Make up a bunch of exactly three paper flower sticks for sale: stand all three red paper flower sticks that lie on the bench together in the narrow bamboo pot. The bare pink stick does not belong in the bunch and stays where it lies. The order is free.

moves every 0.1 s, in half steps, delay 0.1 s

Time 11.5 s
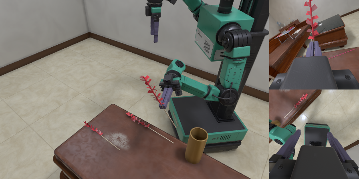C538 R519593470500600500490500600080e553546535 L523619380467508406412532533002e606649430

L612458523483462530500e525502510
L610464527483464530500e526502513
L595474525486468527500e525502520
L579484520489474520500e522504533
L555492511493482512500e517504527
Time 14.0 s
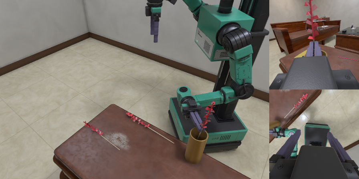C538 R519593470500600500490500600080e553546535 L561651375509495401400500491002e627648439

L502510501
hold
hold
hold
L500498500500500500534
hold
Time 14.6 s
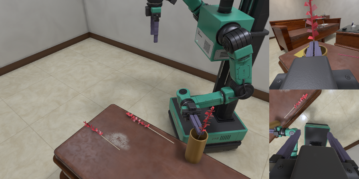C538 R519593470500600500490500600080e553546535 L561654375509497400400500491002e627648439

L502498501
hold
hold
hold
hold
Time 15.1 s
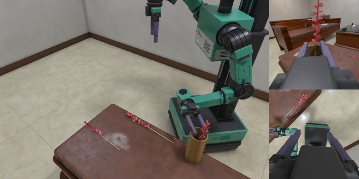C538 R519593470500600500490500600080e553546535 L561654374509498400400500491036e627648439

hold
hold
hold
hold
L500496510
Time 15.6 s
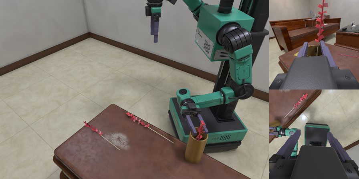C538 R519593470500600500490500600080e553546535 L561654374509498400400500491036e627648439

L494492521
L478490534501504498500
L459490541505510497500
L435492540512522492500
L414498536517534485500
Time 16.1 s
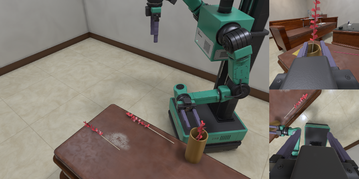C538 R519593470500600500490500600080e553546535 L554652382504501400400502496036e624649441

L402504529519540482500
L397508522521542484500
L395512518522544482500
L395516516522544482500e468502479
L396518514522544482500
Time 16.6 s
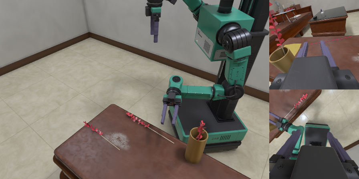C538 R519593470500600500490500600080e553546535 L526655389469522408408516535036e618650441

L396522511524544483497
L397524510524544483500
L400526509522544482500
L403532509522544482500e446490462
L404536508525546482497
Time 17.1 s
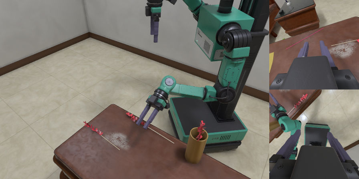C538 R519593470500600500490500600080e553546535 L498662392442547433432518571033e605650435

L408542508525546482500
L414548508522544482500
L424556505522542482500
L437560505522540482500
L458556505518534487500
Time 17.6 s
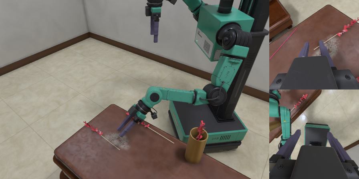C538 R519593470500600500490500600080e553546535 L474676393433568472469509595030e588644424

L478548502516526490500
L493536502511516493500
L502520501505510497500
L502508501
L502500501501502498500
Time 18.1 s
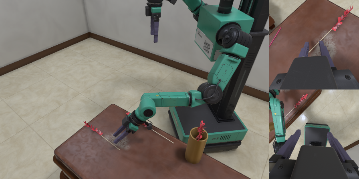C538 R519593470500600500490500600080e554546535 L469686394434575491488501599030e580638419

hold
hold
L502504501
L499514502
L496526502
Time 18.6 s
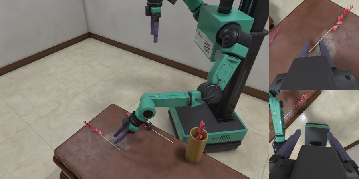C538 R519593470500600500490500600080e553546535 L469688394435575492488501599030e579637419

L492534501
L490536500
L492534501
L494524501
L497514500
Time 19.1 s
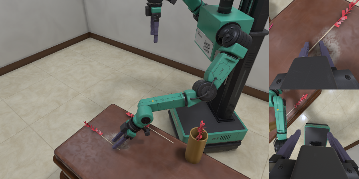C538 R519593470500600500490500600080e554546535 L466697394435575492488501599030e574636422

L499508502500502500500
L499502502
hold
L502500501
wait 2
L506500505500502497500
L510500510501508496496
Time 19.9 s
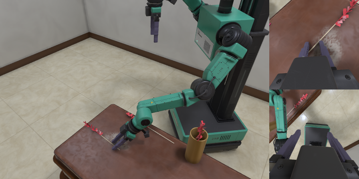C538 R519593470500600500490500600080e553546535 L466699394435575492489500599030e572635423

L519498518501516493500
L527498524500522490492
L529498528500526487500
L528498533498530486497
L526498534498530486500
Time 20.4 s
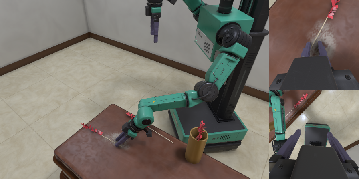C538 R519593470500600500490500600080e553546535 L471699399440580503505500600022e576635420

L524498534498530486496
L521500532497528487500
L517498529496526489500
L514498524496518492500
L509498515498510496500
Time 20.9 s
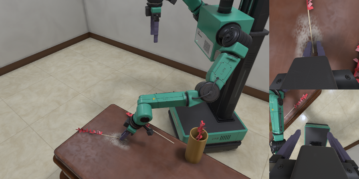C538 R519593470500600500490500600080e553546535 L477699407453587515532501595014e575634417

hold
L500498503501502498500
hold
hold
L498498499499488502500
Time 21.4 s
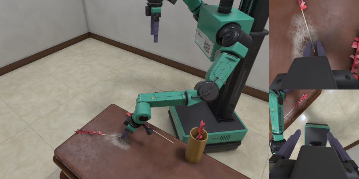C538 R519593470500600500490500600080e553546535 L477699409456588517537500593015e574633418

L495498496499476502500
L495498496500472500500
L495498496500474500500
L497498497
L498498499499496502500
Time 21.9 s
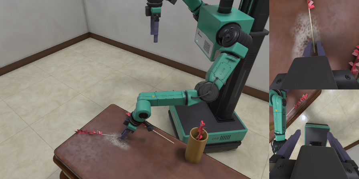C538 R519593470500600500490500600080e553546535 L476699408454588508519500598015e576635419

hold
L502498501500500500485
hold
hold
hold
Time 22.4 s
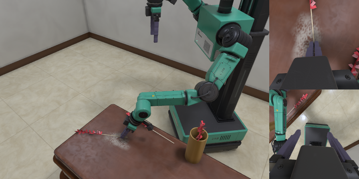C538 R519593470500600500490500600080e553546535 L476699408454588508517500599002e576635420

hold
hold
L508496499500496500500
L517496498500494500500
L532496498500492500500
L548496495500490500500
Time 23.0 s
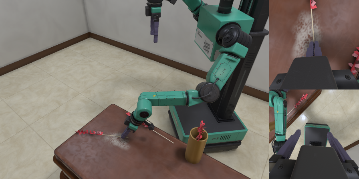C538 R519593470500600500490500600080e553546535 L478699408454588506515501599002e578636419

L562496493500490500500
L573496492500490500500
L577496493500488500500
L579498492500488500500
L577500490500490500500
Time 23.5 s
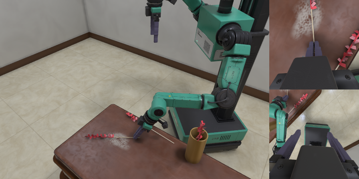C538 R519593470500600500490500600080e553546535 L495698406453588501504501600003e597641414

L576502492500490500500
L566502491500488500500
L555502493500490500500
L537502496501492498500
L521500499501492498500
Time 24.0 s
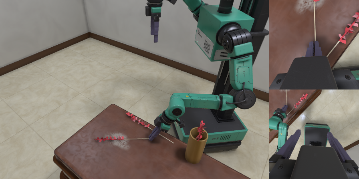C538 R519593470500600500490500600080e553546535 L514699403452588496494501600003e616641414

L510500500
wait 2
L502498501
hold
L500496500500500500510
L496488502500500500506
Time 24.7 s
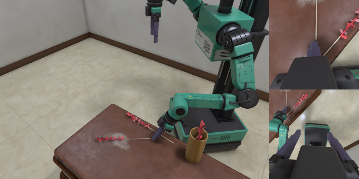C538 R519593470500600500490500600080e553546535 L517699403453588495491500600000e618641414

L489478501500500500507
L470468502501502496500
L453462504500504490512
L438464504499506482500
L427468505500506477500
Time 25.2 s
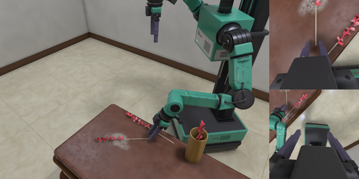C538 R519593470500600500490500600080e553546535 L510693403456590496492500600025e610641412

L421470506502508476500
L419474504502508476500
L425480504501506480500
L436486503500504487500
L455490502499502494500
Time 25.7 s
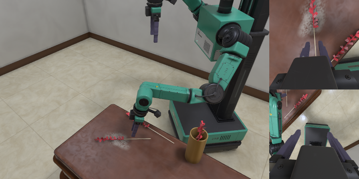C538 R519593470500600500490500600080e553546535 L489687404478598500499500600025e576632415

L473494501
L489496501
hold
hold
L502498501500500500500
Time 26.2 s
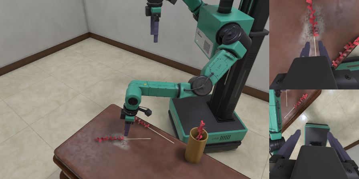C538 R519593470500600500490500600080e554546535 L482686404481598500500500600025e567627419

hold
hold
L502504501
L502514501500500500493
L500526503
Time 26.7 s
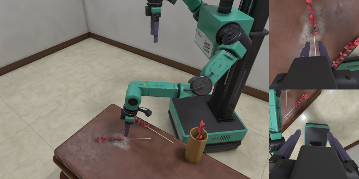C538 R519593470500600500490500600080e554546535 L482688404481598500500500600025e566627419

L500536503
L499542502
L499540502
L499528502
L500516500
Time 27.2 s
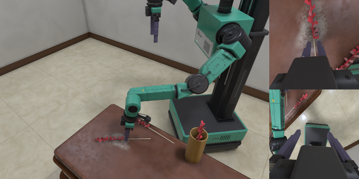C538 R519593470500600500490500600080e554546535 L482698404482598500500500600018e564626422

L502508501
L500504503
L502500501
hold
hold
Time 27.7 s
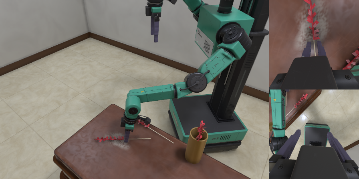C538 R519593470500600500490500600080e554546535 L481700404481598500500500600018e563626424

L502500501499500502482
hold
L502500501500500500500
hold
hold
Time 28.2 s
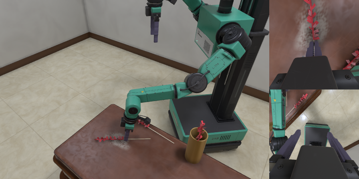C538 R519593470500600500490500600080e553546535 L481700404481598500500500600002e563626424

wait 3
L504490501
L504476501
L504454501497498503500
L508436499495494506500
L515424497486484512500
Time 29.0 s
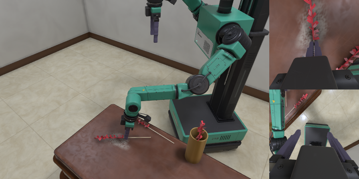C538 R519593470500600500490500600080e553546535 L482695404480598499499501600002e566628421

L521416496477476520500
L528412494471472526500
L536412493470468527500
L543416491470468527500
L549420490469468526500
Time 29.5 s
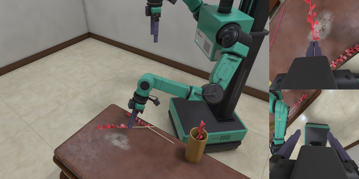C538 R519593470500600500490500600080e553546535 L488673402465589473476519595002e581636415

L556422491469466526500
L560424492470466527500
L565428493467468528500
L569430491467468528500
L572432491469466526500
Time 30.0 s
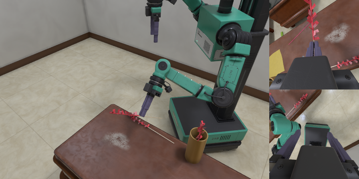C538 R519593470500600500490500600080e553546535 L503652400457566438443533575002e593639414

L576434492469466526500
L579438492467466528500e528518520
L582440491467466528500e534530540
L586444492467466528500e538530546
L587446491467466528500e542524544
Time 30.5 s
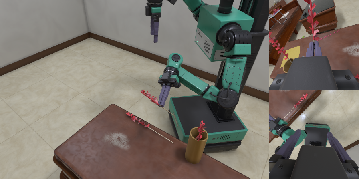C538 R519593470500600500490500600080e553546535 L524635397467534412416531544002e601643417

L588448489467466528500e546520545
L591452489467466528500e550516543
L590456487469468526500e550510537
L585462484470470525500e547504530
L570474480474474520500e540500524
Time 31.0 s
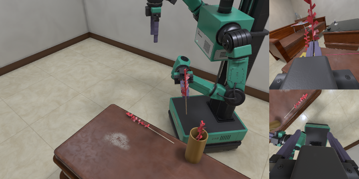C538 R519593470500600500490500600080e553546535 L548621394491502400401514509002e615648428

L553484476479478516500e528500520
L532492479486486512500e516500515
L517498485492492507500e508500512
L506500492497496503500
hold
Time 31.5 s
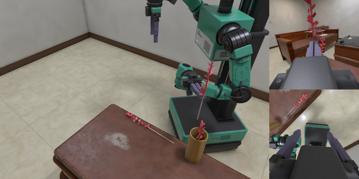C538 R519593470500600500490500600080e553546535 L560618388509485402400500491002e622648433

hold
hold
hold
L502498494e502500504
L504502483e507500511
L505514468e516500513
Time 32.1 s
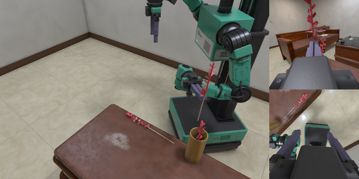C538 R519593470500600500490500600080e553546535 L561618387509485402400500490002e622648433

L506530461
L504554470
L503574484
L502582494504500501500
L503584497512500502500
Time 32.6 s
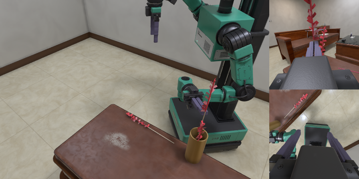C538 R519593470500600500490500600080e553546535 L561632379510485402400500490002e627647435

L503582497514500501500
L503576497512500502500
L501558498509500502500
L500536500507500501500
L500520500
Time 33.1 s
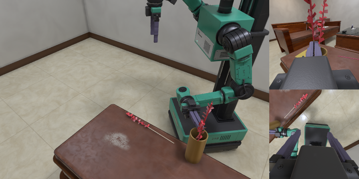C538 R519593470500600500490500600080e553546535 L562652378510494401400500490002e627648439

L500510500
hold
L502498501
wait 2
L502498501500500500534
hold
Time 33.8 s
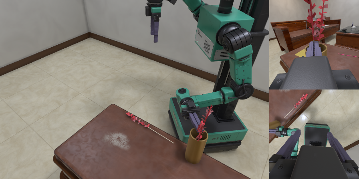C538 R519593470500600500490500600080e553546535 L561654378510495401400500490002e627648439

hold
hold
hold
hold
hold
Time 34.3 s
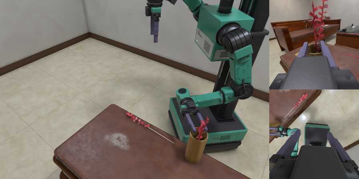C538 R519593470500600500490500600080e553546535 L561654378510495401400500490036e627648439

hold
L500494510
L495492522500502500500
L487490536502506494500
L480490548506510489500
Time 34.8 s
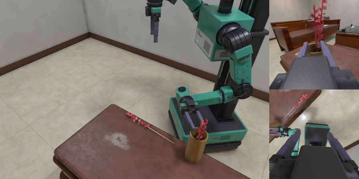C538 R519593470500600500490500600080e553546535 L560653381508496400400501492036e627648440

L472492547511518480500
L467496540513528472500
L464500535514532467500
L460502534515534466500e517492488
L458504533518534465500e513492487
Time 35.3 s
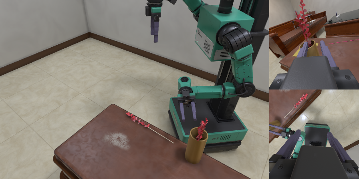C538 R519593470500600500490500600080e553546535 L552653392486508401404524515036e631647442

L458506533518534465500
L458508533515534466500
L456510532515534466497
L458512530518534465500
L458514530518532465495
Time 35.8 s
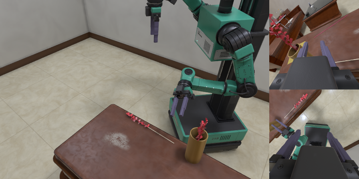C538 R519593470500600500490500600080e553546535 L539655401462532413427548549034e632646440

L458516530516532467500
L459518529516534464500
L460520527516534464500e462512487
L462522525518534465497
L464522525518534465500
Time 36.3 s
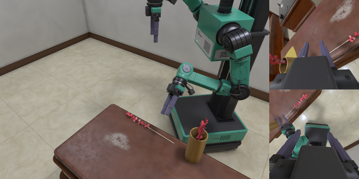C538 R519593470500600500490500600080e553546535 L528661409453559434465556575028e624649439

L466524526518534465500
L467528525518534465500
L468532523518534465500
L472534521518534465500
L477536520518534465497
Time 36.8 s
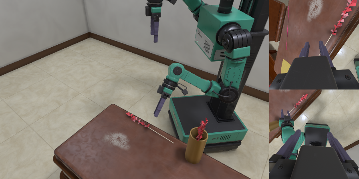C538 R519593470500600500490500600080e553546535 L518669415460583460510547588028e609651436

L481538518516534467500
L485540516516532467497
L490540512516532467500
L494540511515530469500
L500534510513526474500
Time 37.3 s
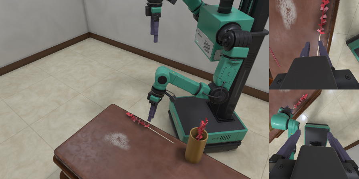C538 R519593470500600500490500600080e553546535 L513681419481597484549523584025e595648432

L502526507511520480500
L503516503507512488500
L503508503503508493500
L503502503501504496500
hold
